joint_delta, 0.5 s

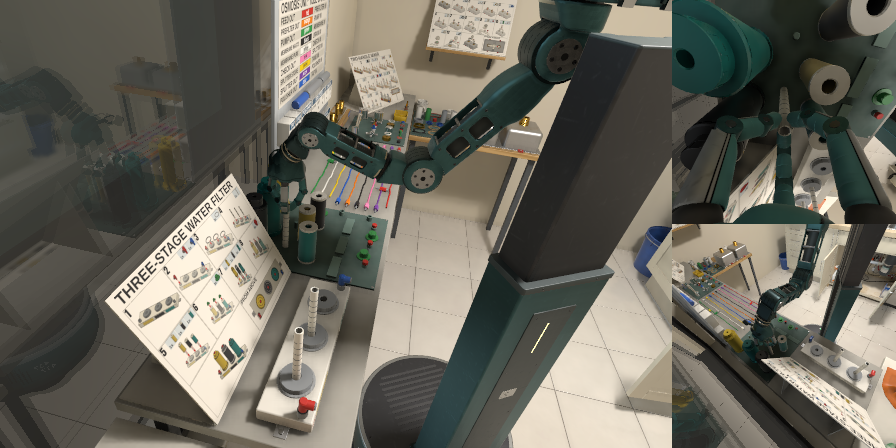R joints -68 29 83 -18 -76 -154, 301 468 133, 0 0 -100, -75 -66 0, 8, tips 0 -11 149, 11 6 149, -11 6 149. Torso joints 789. Base. Camera -564 664 697, 77 -30 -56, -31 -95 9

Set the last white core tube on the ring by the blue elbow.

R498521550503432480539t500535469i458476450m542476451 B500500500
